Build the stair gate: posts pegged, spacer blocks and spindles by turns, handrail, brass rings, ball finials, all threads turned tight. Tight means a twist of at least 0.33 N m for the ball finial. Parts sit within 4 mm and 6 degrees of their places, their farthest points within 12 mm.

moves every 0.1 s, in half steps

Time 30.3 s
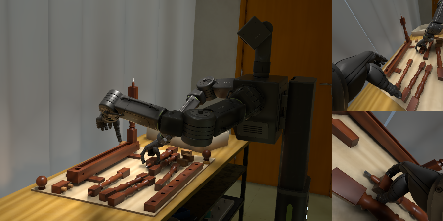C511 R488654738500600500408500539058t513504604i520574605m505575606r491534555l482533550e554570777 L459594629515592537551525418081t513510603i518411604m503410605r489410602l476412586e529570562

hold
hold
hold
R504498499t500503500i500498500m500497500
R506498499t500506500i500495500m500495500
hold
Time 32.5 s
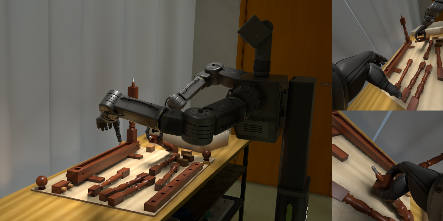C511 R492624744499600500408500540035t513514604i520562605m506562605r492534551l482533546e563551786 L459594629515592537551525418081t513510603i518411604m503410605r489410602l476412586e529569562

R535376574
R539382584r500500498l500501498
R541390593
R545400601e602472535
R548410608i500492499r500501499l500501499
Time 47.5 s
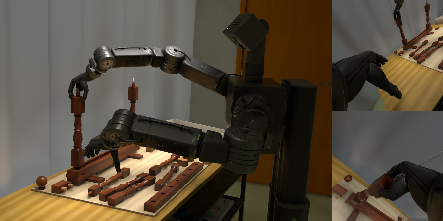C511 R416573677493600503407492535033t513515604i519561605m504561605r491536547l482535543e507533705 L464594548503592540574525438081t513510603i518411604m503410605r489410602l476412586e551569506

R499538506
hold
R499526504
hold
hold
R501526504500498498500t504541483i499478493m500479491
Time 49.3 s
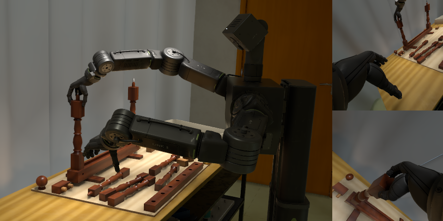C511 R415577677495600503406494533037t513511604i520561605m504561605r491536547l482535543e507534706 L463594548503592540574525438081t513510603i518411604m503410605r489410602l476412586e551570506

Rt500499500i500502500m500502500
R507496503i500503500m500503500
Rt500494499i500508500m500508500r500498502l500500502
Rt500491499i500512500m501512500r500499503l500499503
Rt500493500r500499506l501499505
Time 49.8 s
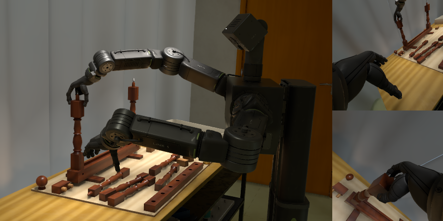C511 R416577677494600503405493532054t513505604i520572605m504571605r491535550l481534545e507534707 L463594548503592540574525438081t513510603i518411604m503410605r489410602l476412586e551569506

R502496502i500505500r501499505l501499504
R504482501501500504500t500500501r500500503l500500502
R506464501504500507500r500500502l500500501
R508440500505500513500t500501500l500500501
R510420500506500519500l501499502e518458500
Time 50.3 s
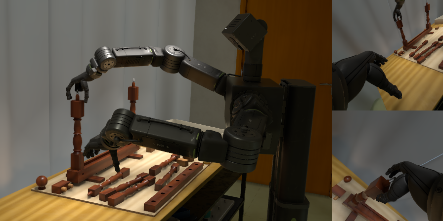C511 R416571677490599505406489532058t513504605i520575605m505575605r491534554l482533549e508532707 L463594548503592540574525438081t513510603i518411604m503410605r489410602l476412586e551569506

R510412500507500521500l500500501
R516412499506500519500r500499501l500500501
R546436486505500515500
R582462474505500511500
R616482469502496508500e552452550
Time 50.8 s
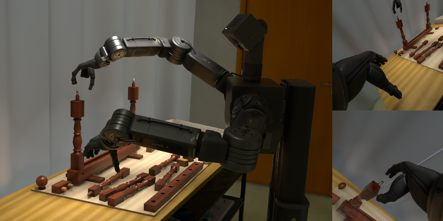C511 R423558674478597509408477531058t513504604i520575605m505575605r491533556l482533550e514523710 L463594548503592540574525438081t513510603i518411604m503410605r489410602l476412586e551569506

R634494477499492504500e561458564
R627502511494480501500e570480595
R609512550489468498500e578512622
R588518583485458497500e584542641
R573522599485452495500e590562640
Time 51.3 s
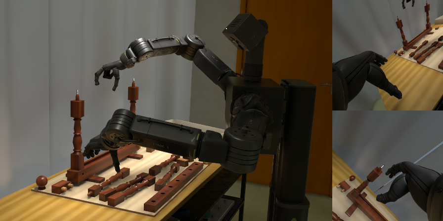C511 R445559679476597500404476515058t513504604i520575605m505575605r491533556l482533550e529520729 L463594548503592540574525438081t513510603i518411604m503410605r489410602l476412586e551569506

R566520604483450496500e592576629
R562520605483450496500e592584613
R560520606483450496500
R558520606483450496500
R558520606483452496500
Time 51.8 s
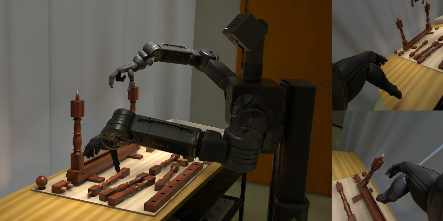C511 R457563699482597482403479484058t513504604i520575605m505575605r491533556l482533550e547536752 L463594548503592540574525438081t513510603i518411604m503410605r489410602l476412586e551569506

R556520607483452498500
R556520605483452498500
R556518605485452497500
R554516597485454497500
R550514587485456499500
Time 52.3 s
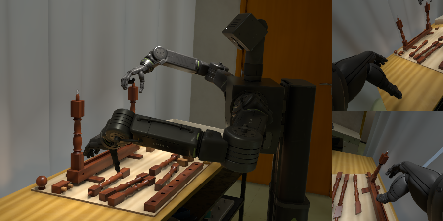C511 R468567719492594467413478457058t513504604i520575605m505575605r491533556l482533550e560550760 L463594548503592540574525438081t513510603i518411604m503410605r489410602l476412586e551569506

R542512573487462499500
R533510558491470498500
R520506537
R512504518498490498500
hold
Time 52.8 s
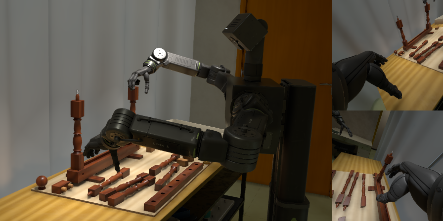C511 R473568728499592461420475445058t513504604i520575605m505575605r491533556l482533550e563553761 L463594548503592540574525438081t513510603i518411604m503410605r489410602l476412586e551569506

hold
R502498500500500500500
hold
hold
hold
R502500498
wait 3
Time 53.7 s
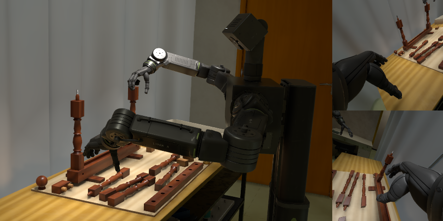C511 R473568728499592461421475444058t513504604i520575605m505575605r491533556l482533550e563553761 L463594548503592540574525438081t513510603i518411604m503410605r489410602l476412586e551569506

R502500500
R502506500e498502498 L502506500e498510500
R502518500e500514498 L502518500e498522500
R502534500e500532498 L502536500e497540503
R502550500e500546500 L502550500e498552500
R502564502e500558500 L502564502e498560500
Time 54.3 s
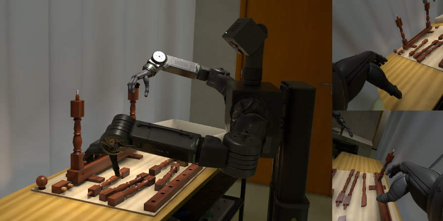C511 R473573728499592461421475444058t513504604i520575605m505575605r491533556l482533550e563557760 L463598548503592540574525438081t513510603i518411604m503410605r489410602l476412586e551574506

R502570502e500562500 L502570502e500562500
R502570502e500564500 L502570502e500564500
R502562500e498562500 L502562500e498564500
R502558500e498560500 L502558500e498562500
R504554499e498556500 L502554500e498560500
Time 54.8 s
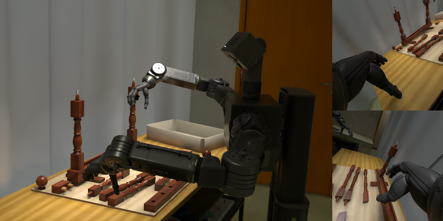C511 R473587728499592461421475445058t513504604i520575605m505575605r491533556l482533550e563569761 L463612548503592540574525438081t513510603i518411604m503410605r489410602l476412586e551586506

R504556499e498556500 L504556499e498558500
R504552499e498554500 L504554499e498556500
R502552500e498552498 L502552500e498554500
R502552500e498552498 L502552500e498556500
R502550500e498554498 L502550500e498558500
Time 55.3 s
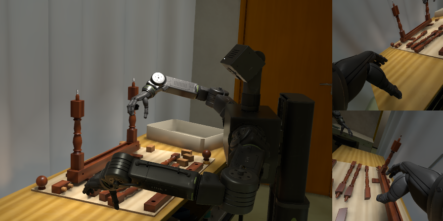C511 R473597728499592461421475444058t513504604i520575605m505575605r491533556l482533550e563580761 L463623548503592540574525438081t513510603i518411604m503410605r489410602l476412586e551597506

R502542500e496552499 L502542500e496556501
R502526500 L502526500e496538501
Le496520501
hold
hold
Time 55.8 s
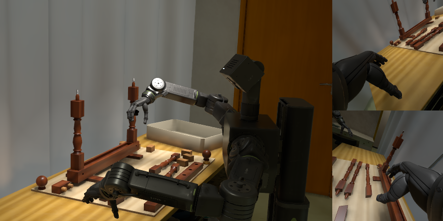C511 R473603728499592461421476444058t513504604i520575605m505575605r491533556l482533550e563587760 L463628548503592540574525438081t513510603i518411604m503410605r489410602l476412586e551604506

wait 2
Lr500503501
Li501500500m501500500r500520500l501510505
Li502500500r501549484l504536503
Lm502500500r502551462l506553484
Lr502534457l505543462
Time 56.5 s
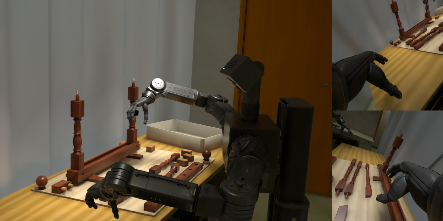C511 R473603728499592461421475444058t513504604i520575605m505575605r491533556l482533550e563587760 L463628548503592540574525438081t513510603i519411604m504410605r490457588l480448589e551604506

Lr501510471l502519464
Lr501501490l500502480
Lr500500498l500499493
L500498508498502502500t500497501i500507501m500504500r500500496l500500496
L489500533496508509500t500491501i500512501m500509500
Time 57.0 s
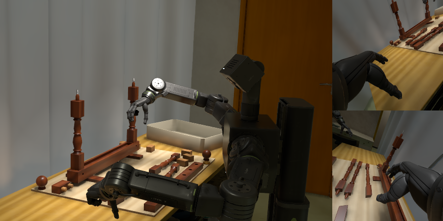C511 R473603728499592461421475444058t513504604i520575605m505575605r491533556l482533550e563587760 L463628548503592540574525438081t513510603i520413605m505411605r492467558l482467551e551604506

L477502562492516518500t500489501i500514501m500512500
L465506592488522527500t500488500i500512500m500512500
L458506609484526532500t500489500i500511500m500512500
L454508618483530536500t500488500i500511500m500512500
L453506621483530536500t500486500i500512500m500512500
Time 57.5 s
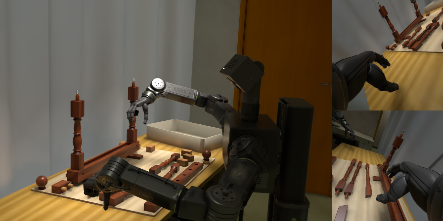C511 R473603728499592461421476444058t513504604i520575605m505575605r491533556l482533550e563587760 L456630565492594532559530426049t513493605i520433606m505430605r492467556l482467550e541611511

L453506623483530536500t500488500i500505500m500511500
L453506623483530536500t500495500i500505500m500505500
L453506623484530538500t500497500m500504500
L453508621484530538500
L455508620484530538500t501488497i500507498m500507498r500499498l501500499
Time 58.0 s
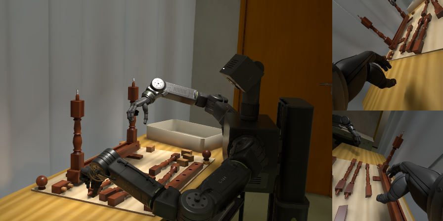C511 R473603728499592461421476444058t513504604i520575605m505575605r491533556l482533550e563587760 L446631589475593525534533412029t513482605i520441606m505440605r492467556l482467550e525618522

L455508620483530536500t500498500i501500500m500501500r500499500l501500500e426516575
L455508620483530536500i500499500e428510581
L455510620483530536500r500500501e430506585
L454510618483532536500
L452510619484532538500i500499500
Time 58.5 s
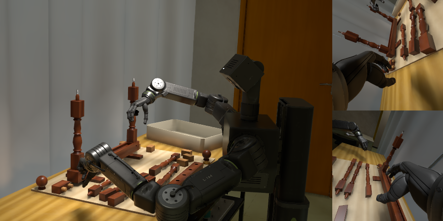C511 R473603728499592461420475445058t513504604i520575605m505575605r491533556l482533550e563587760 L436633613457588522506527404026t513480605i520442605m505441605r492466556l482467550e511621538

L452510619484530538500
L452510619484530538500
L454510618483530536500
L454510617483530536500
L454510617483530536500
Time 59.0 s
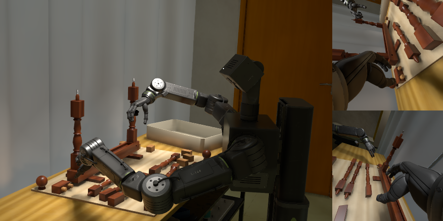C511 R473603728499592461420475445058t513504604i520575605m505575605r491533556l482533550e563587760 L426635637441577524480514403026t513480605i520441605m505441605r492466556l482467550e501620560

L456518610483528536500
L463538592486524530500
L474558567491516523500
L485566536495510513500
L495560513
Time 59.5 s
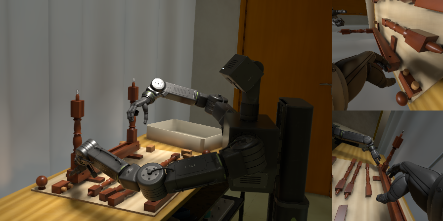C511 R473603728499592461420475445058t513504604i520575605m505575605r491533556l482533550e563587760 L418643655431568527464501407026t513480605i520441605m505441605r492466556l482467550e497620579

L498540500
L502522498
hold
hold
hold
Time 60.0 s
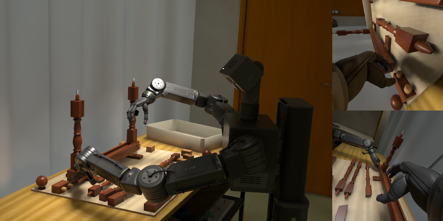C511 R473603728499592461421475445058t513504604i520575605m505575605r491533556l482533550e563587760 L418648656431567527463500407026t513480605i520441605m505441605r492466556l482467550e498622581

hold
hold
hold
L503498495
L503498493
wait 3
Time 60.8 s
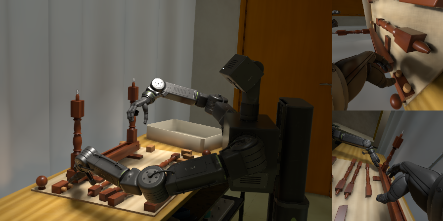C511 R473603728499592461421475445058t513504604i520575605m505575605r491533556l482533550e563587760 L418648655431567527463500407026t513480605i520441605m505441605r492466556l482467550e498622580

hold
L500504500
L498512500
L493520504
L490528502
L489530505
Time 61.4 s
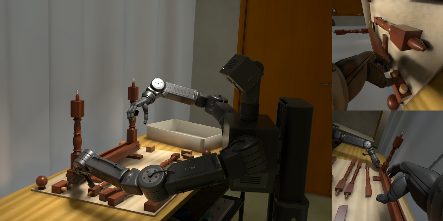C511 R473603728499592461421475445058t513504604i520575605m505575605r491533556l482533550e563587760 L416652656431567528463500407026t513480605i520441605m505441605r492466556l482467550e498622583

L491530504
L494520501
hold
hold
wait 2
Lt500494500i500505500m500505500
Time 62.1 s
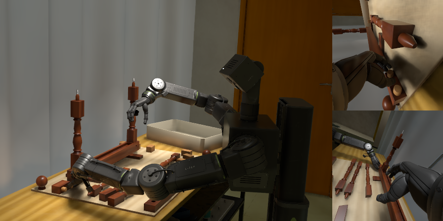C511 R473603728499592461421475445058t513504604i520575605m505575605r491533556l482533550e563587760 L415655656431567527463500407026t513480605i520441605m505441605r492466556l482467550e499622586

hold
Li500505500m500505500
Lt500495500i500505500m500506500
Lt500495500i500505500m500501500
Lt500497500i500505500m500501499
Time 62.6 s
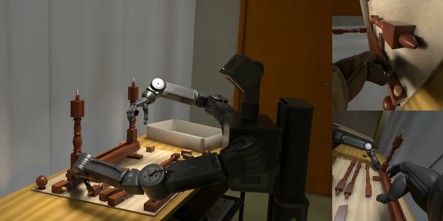C511 R473603728499592461421475445058t513504604i520575605m505575605r491533556l482533550e563587760 L415655657431567528463500407014t513474605i520448606m506445606r492466556l482467550e499622586

Lt500498499i500501499m500504498
Lt501494498i499503499m499507498r500500499l500500499
Lt501489496i499505498m499509497r500500497l500500498
hold
Lt501489497l501500498
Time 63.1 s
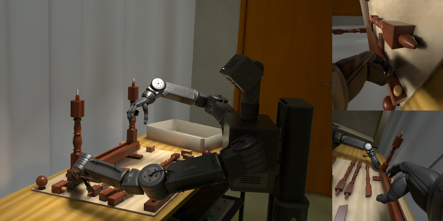C511 R473603728499592461421475445058t513504604i520575605m505575605r491533556l482533550e563587760 L415655656431567528463500407013t512472604i520449605m505445606r492466553l482467548e499622586

Lr500500498l501500498
Lt502490497r500500498
Lr500500498l500500498
hold
Lr500500498l500500498
R499500494t500498500i500502500m500502500 L505498495t502488496i499506498m500510496r500500498
R483512479501506496500t500492500i500508500m500508500 L524498489t503483494i499508497m500512495l500499498
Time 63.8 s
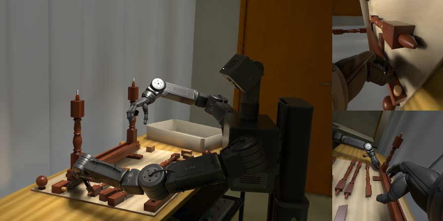C511 R473603728499592461420475445060t513503604i520576605m505576605r491533556l482533550e563587760 L415655656431567528463500407013t512472604i520449605m506445606r492467549l482467545e499622586

R465526461504512491500t500487499i500511500m500513500 L549498479i498509497r500499498e511528430
R443544437505518485500t500488499i500510500m500512501 L563498472t503483494e516532413
R427554420506522482500i500506499m500508500 L564496474t502484494m499506498l500499499
R417564412506524478500i500503499 L547478482t502483494m499507498r499499499
R413568411507526478500 L531454491
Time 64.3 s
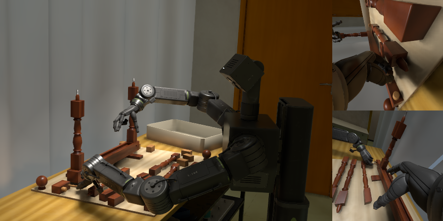C511 R460613715505593464412487455081t513490603i520586605m505590605r491533556l482533550e552583757 L425653652431567527463500407010t512472604i519449605m505449605r492465547l482465543e501627572

R412570409507526478500i500503499 L528424508507500496500t503483494m499507497l500499500
R412570409508528480500e394466435 L538410524515500495500t502488496i499507498m500504498r500499499
R412568407508528480500e389472424 L562428548527500490500
R409566411508526480500e387482412 L576460565534500486500t502486495i499508497m500505498
R399562424507522484500e385502402 L569500571536500486500t502484495i499509497m499506498
